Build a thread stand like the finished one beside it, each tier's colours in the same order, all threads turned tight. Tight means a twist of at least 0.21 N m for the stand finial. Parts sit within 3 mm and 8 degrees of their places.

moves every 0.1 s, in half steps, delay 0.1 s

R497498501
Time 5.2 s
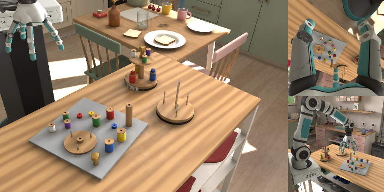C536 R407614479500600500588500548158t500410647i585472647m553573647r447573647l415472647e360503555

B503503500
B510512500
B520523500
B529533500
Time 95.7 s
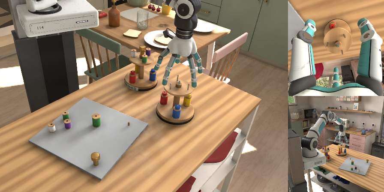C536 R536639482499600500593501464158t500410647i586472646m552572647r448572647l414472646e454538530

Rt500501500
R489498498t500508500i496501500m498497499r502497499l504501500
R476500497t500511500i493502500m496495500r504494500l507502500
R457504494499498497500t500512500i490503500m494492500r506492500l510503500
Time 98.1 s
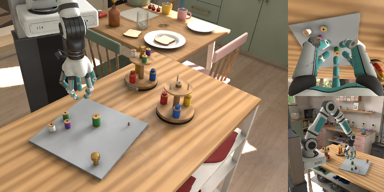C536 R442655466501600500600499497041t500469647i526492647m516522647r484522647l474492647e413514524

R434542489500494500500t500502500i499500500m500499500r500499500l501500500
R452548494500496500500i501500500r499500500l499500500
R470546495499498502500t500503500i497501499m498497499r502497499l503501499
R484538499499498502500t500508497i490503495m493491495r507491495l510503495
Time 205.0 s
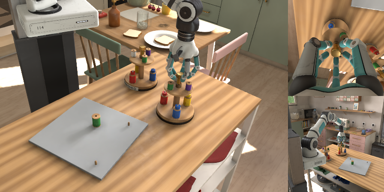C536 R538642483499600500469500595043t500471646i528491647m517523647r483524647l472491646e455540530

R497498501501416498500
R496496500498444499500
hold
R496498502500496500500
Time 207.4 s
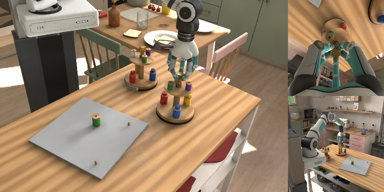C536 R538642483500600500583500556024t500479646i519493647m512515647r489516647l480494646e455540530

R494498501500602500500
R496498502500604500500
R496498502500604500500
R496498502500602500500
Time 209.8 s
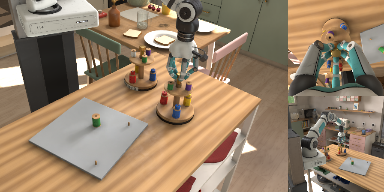C536 R537642483499600500405499530024t500479646i519493647m512515647r489516647l480495646e455540530

Rt500505498i493503497m495494497r505493496l505502498
R497496501t500501500i499500500m499499500r501499500l501500500
R497496501501496498500t500499500i501500500m500501500r500501500l499500500
R497498501
R497498501498484499500t500499499i500500499m500500499r500500499l499500499
R497498501498456499500i501499499m501501499r499501499
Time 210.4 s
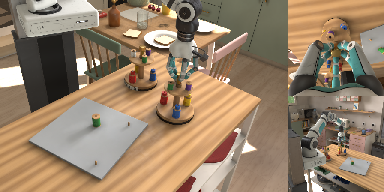C536 R537642483500600500404500528027t500478647i521493647m513517647r488517647l479494647e455540530

R497498501500428500500t500495500i504498500m503503500r497504500l496498500
R497498501500410500500t500493500i509497499m506508499r494508499l493497500
R497498501500402500500i507498500m505507500r495506500
R497496501500398500500i504499500m502504500r497504500
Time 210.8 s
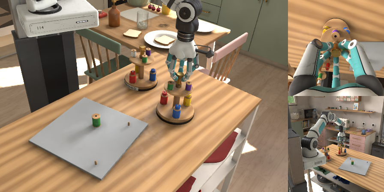C536 R537642483500600500402500481035t500474646i524491647m515520647r485520647l476493646e455540530

R497498501500398500500i501500500r499501500
R497498501500398500500i500501500
R497498501500398500500
R497496501500396500500
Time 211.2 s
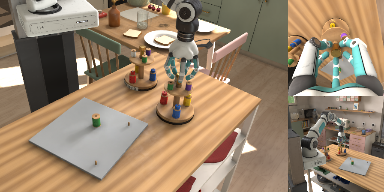C536 R537642483500600500443500418043t500470646i528490646m517524647r483524646l472491646e455540530

R496496502500396500500
R496498502500398500500
R497498501500398500500
R497498501500398500500
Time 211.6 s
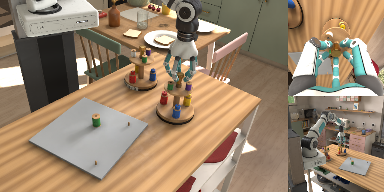C536 R537642483500600500516500401043t500470646i528491646m517524647r483524646l472491646e455540530

R497498501500398500500
R497498501500398500500
R497496501500398500500
R497496501500398500500
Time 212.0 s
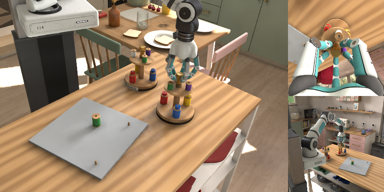C536 R537642483500600500580500441043t500470646i528491646m517524647r483524646l472491646e455540530

R497498501500398500500
R497498501500398500500
R497498501500398500500
R497496501500398500500
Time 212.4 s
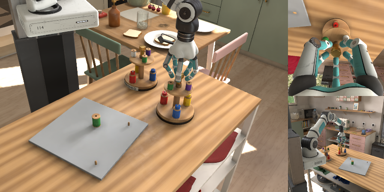C536 R537642483500600500599500513043t500470646i528491646m517524647r483524646l472491646e455540530

R496498502500396500500
R496498502500396500500
R497498501500398500500
R497496501500398500500
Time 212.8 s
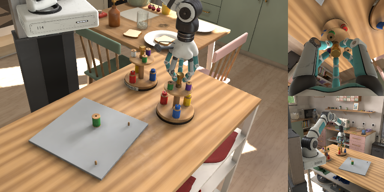C536 R537642483500600500561500579043t500470646i528491646m517524647r483524646l472491646e455540530

R497496501500398500500
R497496501498398499500
R497498501500398500500
R497498501500400500500
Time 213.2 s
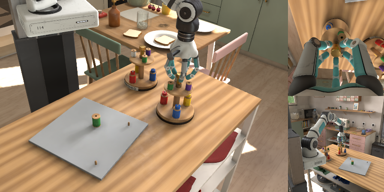C536 R537642483500600500490500599043t500470646i528491646m517524647r483524646l472491646e455540530

R497498501501410498500
R496496502501428498500
R496498502500458500500
R497498501
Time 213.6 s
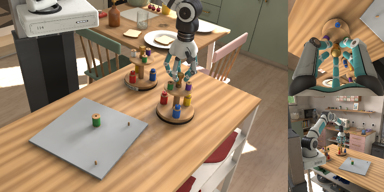C536 R537642483500600500431500572043t500470646i528491646m517524647r483524646l472491646e455540530

hold
hold
Rt500501500i498500500m499498500r501499500l501500500
R497498501500502500500t500504500i496501500m497496500r503496500l504501500
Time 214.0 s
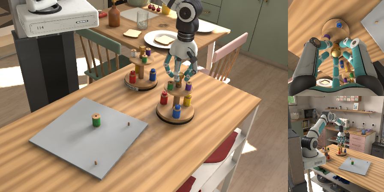C536 R537642483500600500426500567043t500470646i528491646m517524647r483524646l472491646e455540530

Ri496501500m497496500
Rt500504500i496502500m497496500r503496500
Rt500504500i496502500m497496500r503496500l504501500
R497496501498506499500t500504500i496502500m497496500r503496500
